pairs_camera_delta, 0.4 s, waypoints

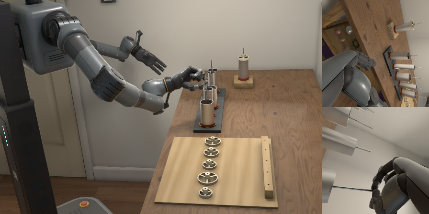R 180 -98 1700, 90 18 -38, 38 -75 55, 0, tips 17 37 107, 24 50 109, 6 44 67, -13 41 60. L -33 -229 2189, 27 35 -90, -76 -50 -42, 96, tips 17 13 122, 29 -106 123, 6 -107 125, -18 -107 121. Base. Camera 821, -8 -91 -41

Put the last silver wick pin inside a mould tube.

R: position x=+1 y=+3 z=+3 rotation rx=+0.0 ry=-0.1 rz=+0.1 thumb thumb_x=+1 thumb_y=+2 thumb_z=+0 index index_x=+0 index_y=-5 index_z=-3 middle middle_x=+0 middle_y=+0 middle_z=+0 ring ring_x=+0 ring_y=+0 ring_z=+0 | L: position x=+0 y=+0 z=+0 | base forward=+0 left=+0 turn_left=+0.0
